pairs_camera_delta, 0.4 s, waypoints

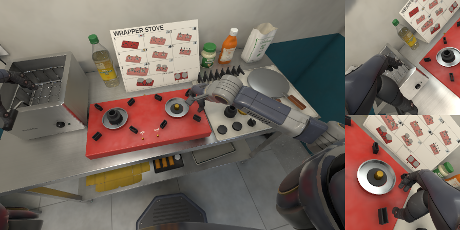R 103 -46 688, -1 54 84, -35 -79 50, 46, tips 15 16 124, 24 77 125, 7 78 125, -10 40 66, -22 39 60. L -424 -37 444, 0 54 84, -8 84 -54, 96, tips 15 12 123, 21 -106 124, 4 -106 125, -13 -107 122, -28 -104 102. Base. Head -7 57. Camera 666, 0 -54 -84

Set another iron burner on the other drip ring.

R: position x=+161 y=-3 z=+33 rotation rx=-0.4 ry=+4.5 rz=+5.7 grip=+1 thumb thumb_x=+0 thumb_y=+0 thumb_z=+0 index index_x=+0 index_y=+0 index_z=+0 middle middle_x=+0 middle_y=+0 middle_z=+0 little little_x=+0 little_y=+0 little_z=+0 | L: position x=+0 y=+0 z=+0 rotation rx=+0.0 ry=-0.1 rz=+0.0
